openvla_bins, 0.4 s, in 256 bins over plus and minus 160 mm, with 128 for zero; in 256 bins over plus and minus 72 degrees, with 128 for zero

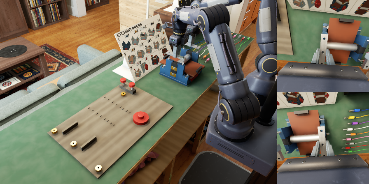R 318 -293 1304, -1 77 63, 63 -49 61, 19. L 211 -210 1201, -1 77 63, 63 -49 60, 19. Base. Camera 773, 1 -77 -64

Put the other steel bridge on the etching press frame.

130 133 133 128 129 128 0 130 133 135 128 129 129 0 128 128 128
